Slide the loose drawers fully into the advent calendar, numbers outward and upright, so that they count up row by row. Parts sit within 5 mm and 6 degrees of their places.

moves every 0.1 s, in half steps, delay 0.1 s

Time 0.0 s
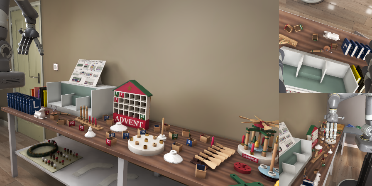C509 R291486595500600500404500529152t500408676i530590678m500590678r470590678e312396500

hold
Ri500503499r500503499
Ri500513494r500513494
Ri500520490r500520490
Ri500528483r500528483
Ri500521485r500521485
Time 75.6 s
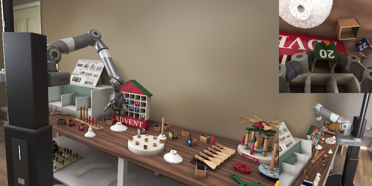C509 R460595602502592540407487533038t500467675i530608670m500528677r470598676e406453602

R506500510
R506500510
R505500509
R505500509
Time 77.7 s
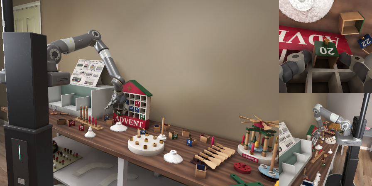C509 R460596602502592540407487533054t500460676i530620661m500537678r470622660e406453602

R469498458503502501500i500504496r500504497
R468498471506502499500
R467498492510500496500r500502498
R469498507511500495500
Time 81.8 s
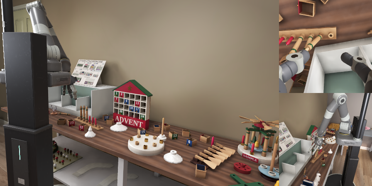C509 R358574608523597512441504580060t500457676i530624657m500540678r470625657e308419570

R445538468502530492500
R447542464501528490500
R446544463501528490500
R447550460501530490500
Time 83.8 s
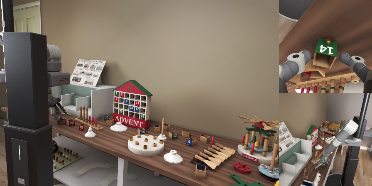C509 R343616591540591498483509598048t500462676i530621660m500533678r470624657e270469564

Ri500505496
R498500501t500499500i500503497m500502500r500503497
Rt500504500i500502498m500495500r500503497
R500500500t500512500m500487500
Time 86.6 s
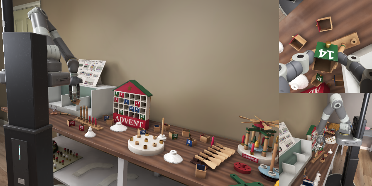C509 R380570594506600493460509591037t500469675i530595676m500529678r470607671e319422584

R601486480503474493500
R599492477504474491500
R597496475505474490500
R593498476505474490500e572496521
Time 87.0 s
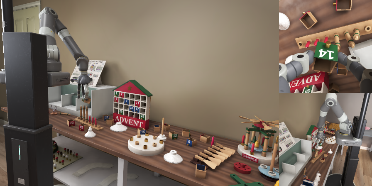C509 R400568590511599497445509583037t500469675i530595676m500529678r470607671e335420590

R587502477507474489500e565506526
R583506482507476489500e547526539
R580508486507476489500e538548550
R585514490510472489500e553552552
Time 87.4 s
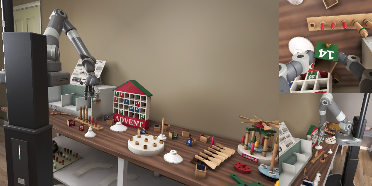C509 R422569586518598506429509570037t500469675i530595676m500529678r470607671e347426598

R586520491512470488500e574554548
R583530498516470488500e584562549
R580540507516470488500e593572544
R579546522516470488500e595574533
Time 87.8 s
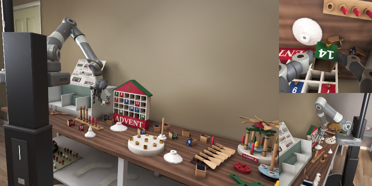C509 R438574585523596518417509556037t500469675i530595676m500529678r470607671e365439609

R575544534517472490500e589568523
R564532543513480494500e564550512
R548518548508488498500
R529508543
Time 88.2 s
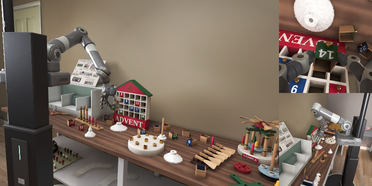C509 R455582594523592532409509541037t500469675i530595676m500529678r470607671e380450612

R517502532502498499500
R508500516502500499500
hold
R500498500
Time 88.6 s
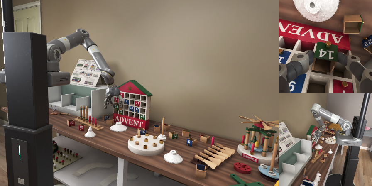C509 R457583599524591533409509540037t500469675i530595676m500529678r470607671e380451612

hold
hold
R501500502501500502500
R504500502
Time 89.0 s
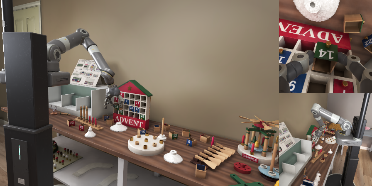C509 R457583599524591533409509540037t500469675i530595676m500529678r470607671e380450612

R506498506
R505498509
R506500510
R506500510
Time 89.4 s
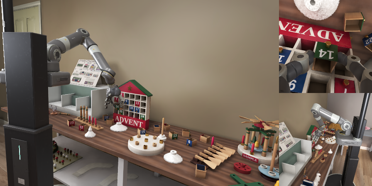C509 R459582600523591533409508540037t500469675i530595676m500529678r470607671e381450612

R506500510
R505500509
R505500509
R506498510
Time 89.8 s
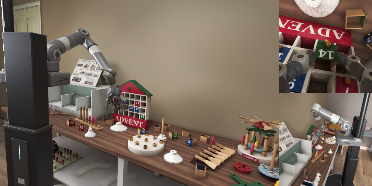C509 R460583603523591533409508540037t500469675i530595676m500529678r470607671e381451612

R506500510
R505500509
R504498507
hold
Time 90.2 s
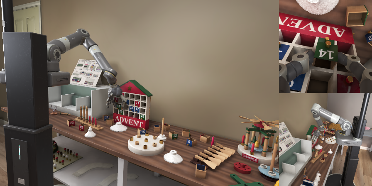C509 R461583604523591533409508540037t500469675i530595676m500529678r470607671e381451612

R501500502
hold
hold
Rt500519494m500469488
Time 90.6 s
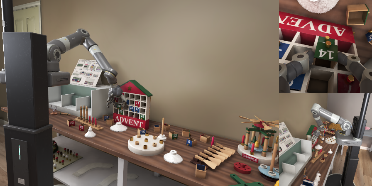C509 R461582605523591533409508540037t500469675i530595676m500529678r470607671e381451612

Rt500503499m500494499
Rt500499500m500501500
Rt500498500m500502500
Rt500497500m500502500
Rt500494500i500505497m500506500r500503498
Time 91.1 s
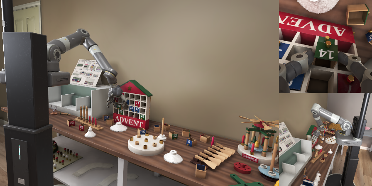C509 R461582605523591533409508540043t500466676i530595676m500532679r470607671e381451612

Rt500492500i500516492m500506499r500508495
Rt500492500i500517491m500504499r500507495
Rt500493500i500516490r500511491
Rt500494500i500514490
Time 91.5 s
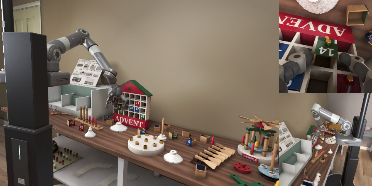C509 R461583605523591533409508541054t500460675i530612667m500538678r470613667e381451612

R499498494t500495500i500512491r500509493
R489498479r500508493e500502500
R478502464501498502500t500500501i500503497r500509492e503504501
R468504463503496501500t500503500i500502498r500505496e503498498
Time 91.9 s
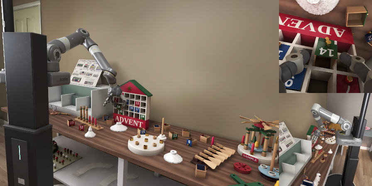C509 R458582600523591534409508540058t500456676i530623659m500538678r470619662e381451612

R468504475503494498500t500504500r500503497e503498498
R471506492508492498500i500504496r500505496e504504502
R474508504510492496500e506506501
R477510509508492498500
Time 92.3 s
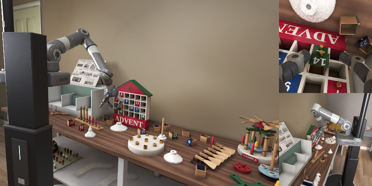C509 R452584598523589539407508536055t500460676i530622659m500538678r470624658e381451612

R485506518508492498500i500504496
R503502528i500503497
R518498536
R520496537
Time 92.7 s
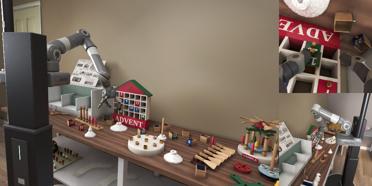C509 R452584604523587543406508533055t500460676i530621660m500538678r470624657e381452612

R518496529
R513498520
R507500512i500503497
hold
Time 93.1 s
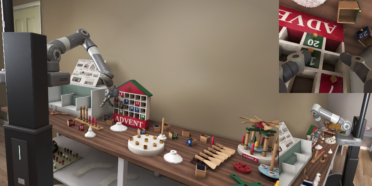C509 R455584608522587543406508533054t500461675i530621660m500538678r470624657e381451612

hold
R493498485t500496501i500503497m500502500
R485496467t500494501m500503500e503498498
R482494455t500496500i500503497e508498498
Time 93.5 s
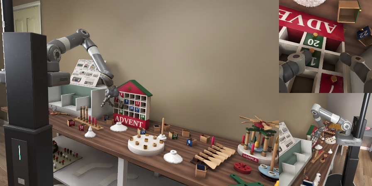C509 R453584605523587543406508533057t500459676i530619662m500539678r470624657e381451612

R482492455498498501500t500498500i500503497e510494494
R478488457495492503500i500503497e506492494
R471484461493486504500i500503497
R465482474490478504500i500503497
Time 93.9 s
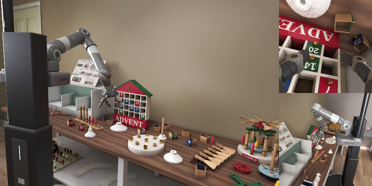C509 R449581596520589542405508529060t500457676i530617663m500540678r470624657e382449611

R462482488485472502500
R461484501482470502500i500505496
R458486507482468502500i500506495
R459486509484466501500
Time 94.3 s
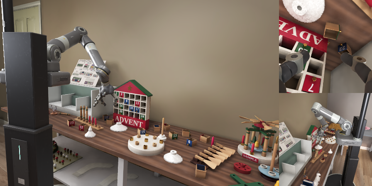C509 R439577594509594534400508504060t500457676i530618663m500540678r470624657e372446612

R461486512484466501500i500505496e437502508
R460490520484466501500i500505496
R459492525485466498500i500505496
R462492526485466495500i500503497
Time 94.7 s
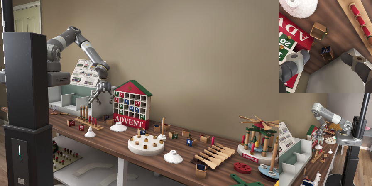C509 R431575597502597525402508480060t500457676i530622659m500540678r470624657e358447613

R466494528485466495500
R469496533485466495500
R473498536487468494500e434520500
R480500540489468493500e438524503
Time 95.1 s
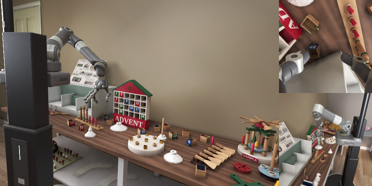C509 R423574604501599514413508452060t500457676i530624657m500540678r470624657e343449613

R485504544489468493500
R496510554491472494500
R505518558494480494500
R513520551495488496500
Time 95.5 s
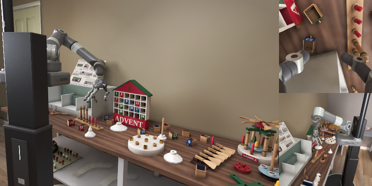C509 R422576616504600507425508434060t500457676i530625657m500540678r470624657e335455614

R516520542499496498500
R520518537
R519518535e516524511
R517518534
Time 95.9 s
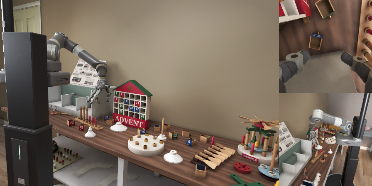C509 R426580624505600506426508433060t500457676i530625657m500540678r470624657e338460617

R515522533
R512528523
R510536513
R504540507
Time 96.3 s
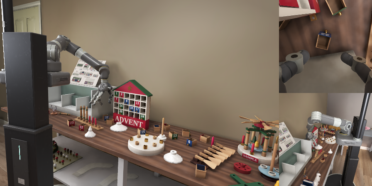C509 R428587630505600506426508433060t500457676i530625657m500540678r470624657e341465619

R503542505
R501544502
R501542502e507532507
R501538502e504532507
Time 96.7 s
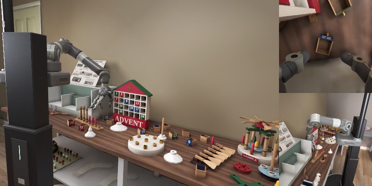C509 R429595630505600507426508433060t500457676i530625657m500540678r470624657e344472621

R501530502
R501518502
hold
hold
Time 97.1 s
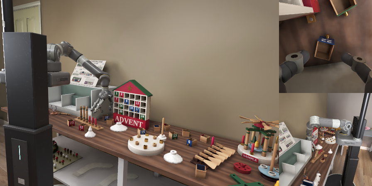C509 R429601631505600507426508433060t500457676i530625657m500540678r470624657e344475622

hold
R500522500
R503546501t500501500m500499500
R503556501t500504499i500498502m500494499r500498501
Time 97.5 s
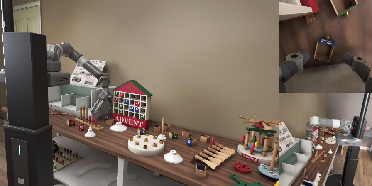C509 R429607631505600507426508433060t500457676i530625657m500540678r470624657e346479622

R502552503t500503500i500501500m500497500r500500499
R501544502t500507499i500498502m500491499r500499501
R499532503t500501500i500500499m500501500r500502499
R501516502e498518501
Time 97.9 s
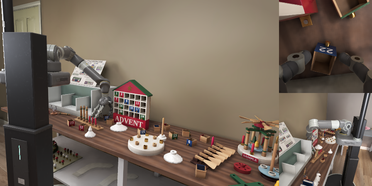C509 R429616631505600507426508433050t500461675i530621660m500535677r470625657e348485623

Ri500503497m500504501
R500500500i500503497
Rt500504500i500505496m500497500
Rt500511500m500488500
Rt500511500m500488500
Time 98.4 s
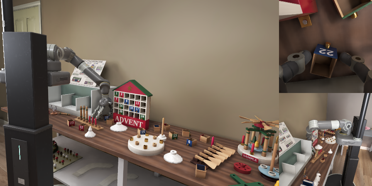C509 R429616632505600507426508433051t500462675i530621660m500536678r470625657e348487623

Rt500511500m500488500
Rt500504499i500501499m500492498
Rt500515495i500498502m500474490r500496503
Rt500526489i500494505m500458480r500493506
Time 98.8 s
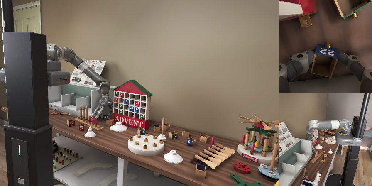C509 R429616631505600507426508433039t500467676i530622660m500530679r470623658e348487623

Rt500529488i500492507m500456478r500492506
Rt500531488i500491507m500454478r500492506
Ri500493505r500492506
Ri500495504m500454477r500492505
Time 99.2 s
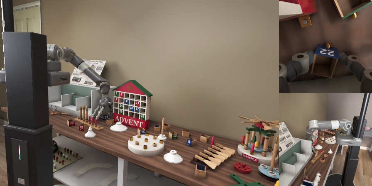C509 R429616632505600507426508433037t500469675i530613667m500530678r470615665e348487623

Ri500496502r500492505
Rr500492505
R499496498r500492505
R499480494i500503498r500492505
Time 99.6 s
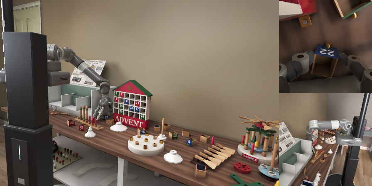C509 R429616631505600507426508433037t500469675i530604673m500530678r470605671e348486623

R499462487499496498500
R499448468497490495500
R495440447494486494500
R494434429491482494500
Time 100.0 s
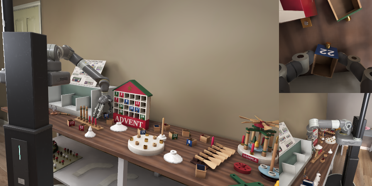C509 R429605624508600505431509428037t500469675i530604673m500530678r470598675e343479622

R493436420491480494500e458472488
R493440415492480491500e457480487
R494442414492480491500e459482487
R501444410492484491500e475486490
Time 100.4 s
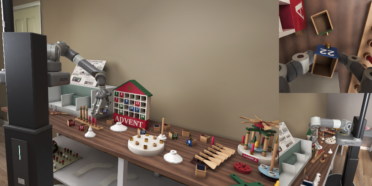C509 R428593609513599502442509419037t500469675i530604673m500530678r470598675e334473619

R511452407493490493500e488492496
R522464406494502494500e514498503
R535476408493514497500e544502510
R547490417496524500500e575506515
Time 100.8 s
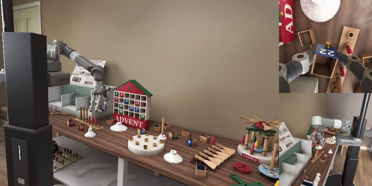C509 R432583585518598497444508418037t500469675i530604673m500530678r470598675e337472620

R555502429499532503500e588508517
R556510442501536502500
R553514456501536502500
R550518462502536503500
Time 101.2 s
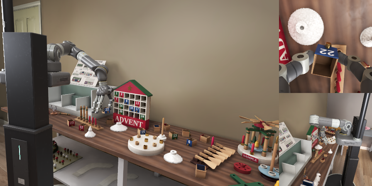C509 R444584572515599493425507435037t500469675i530604673m500530678r470598675e357474622

R550520467504536502500
R550522467504536502500
R547522466504536502500e578514490
R547522466506536501500e579514487
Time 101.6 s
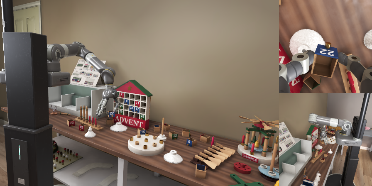C509 R454589566511599493411507455037t500469675i530604673m500530678r470598675e376475621

R547524466506536501500e580512481
R548526468506536501500e578510478
R547528466506536501500e578514471
R546530464508534502500e579514468
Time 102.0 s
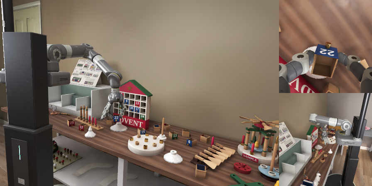C509 R464594558507600494402506482037t500469675i530605673m500530678r470598675e394478616

R545538463508534502500
R543552467509532499500
R533564470509526499500
R521560480504516500500
